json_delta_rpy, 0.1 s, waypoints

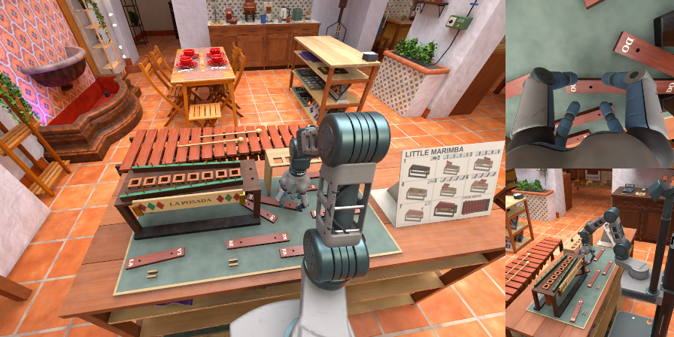R 527 -77 56, 0 0 -100, 92 39 0, 63, tips 0 -42 157, 41 0 157, 0 41 157, -40 0 157. Base. Head -8 43. Camera 22 151 723, 73 -10 -68, -14 -99 0

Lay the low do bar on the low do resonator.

{"arm": {"position": {"x": -0.2, "y": 0.0, "z": -2.0}, "rotation": {"roll": -0.1, "pitch": 0.1, "yaw": -1.2}, "grip": 0.42, "thumb": {"thumb_x": 0.0, "thumb_y": -1.9, "thumb_z": 0.5}, "index": {"index_x": 2.2, "index_y": 0.0, "index_z": 0.9}, "middle": {"middle_x": 0.0, "middle_y": 2.6, "middle_z": 0.9}, "ring": {"ring_x": -3.1, "ring_y": 0.0, "ring_z": 0.9}}, "base": {"forward": 0.1, "left": 0.0, "turn_left": 0.0}, "head": {"pan": -0.5, "tilt": -0.1}}
